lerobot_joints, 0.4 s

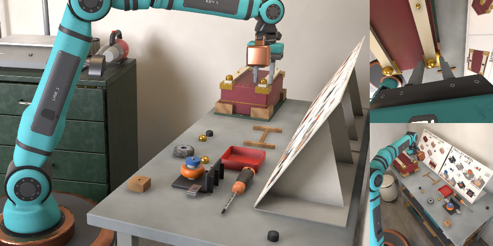R joints -58 16 82 0 81 124, 464 649 932, 0 0 -100, 91 41 0, 38. Camera 1404 -650 1329, -67 67 -33, 70 71 1
{"j1.pos": -58.1, "j2.pos": 16.4, "j3.pos": 82.3, "j4.pos": -0.1, "j5.pos": 81.1, "j6.pos": 123.8, "grip.pos": 35}

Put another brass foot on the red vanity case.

{"j1.pos": -55.7, "j2.pos": 10.4, "j3.pos": 85.9, "j4.pos": 0.8, "j5.pos": 78.5, "j6.pos": 95.4, "grip.pos": 35}
